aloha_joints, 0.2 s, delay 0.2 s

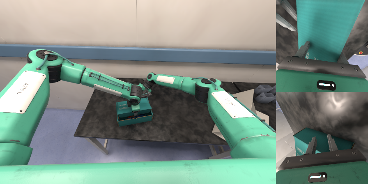R joints 72 15 -103 53 132 -63 5, 649 -7 62, -31 59 -75, 14 -75 -65, 35. L joints 92 14 -120 104 72 -64 17, 518 13 116, 19 4 -98, -97 -17 -19, 77. Torso joints 741. Base. Head -1 49. Camera 134 -2 729, 66 -2 -75, -3 -100 0
[1.600, 0.241, -2.091, 1.815, 1.254, -1.119, 0.294, 0.70, 1.253, 0.260, -1.794, 0.920, 2.302, -1.105, 0.087, 0.32, 0.741, 0.000, 0.000, 0.000, -0.026, 0.851]

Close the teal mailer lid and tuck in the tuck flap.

[1.582, 0.246, -2.084, 1.801, 1.292, -1.107, 0.260, 0.82, 1.253, 0.260, -1.794, 0.919, 2.303, -1.106, 0.087, 0.32, 0.741, 0.000, 0.000, 0.000, -0.026, 0.850]
